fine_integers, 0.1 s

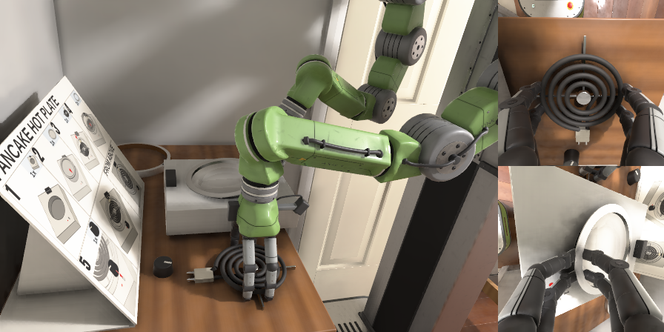R 459 -40 936, 49 11 -86, 86 8 50, 0, tips 19 -9 145, 18 5 146, -18 9 145, -18 -6 145. L 518 193 866, -1 1 -100, 3 100 1, 114, tips 19 67 148, 18 -64 148, -18 -63 148, -18 63 148. Base. Camera 683 671 1315, -26 -86 -44, -97 24 10
45927,-4002,93615,18532,20648,6150,0,1850,-886,14523,1842,503,14563,-1842,860,14537,-1842,-571,14544,51764,19349,86554,-512,-31354,-153,11431,1885,6660,14760,1842,-6371,14768,-1842,-6323,14788,-1842,6299,14814,0,0,0

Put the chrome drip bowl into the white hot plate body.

45736,-3968,93800,18553,20653,6128,0,1850,-940,14475,1842,604,14564,-1842,964,14543,-1842,-627,14497,51717,19373,86411,-489,-31375,-84,9941,1748,2678,14863,2042,-668,14368,-1642,-817,14390,-1642,907,14417,-15,16,1
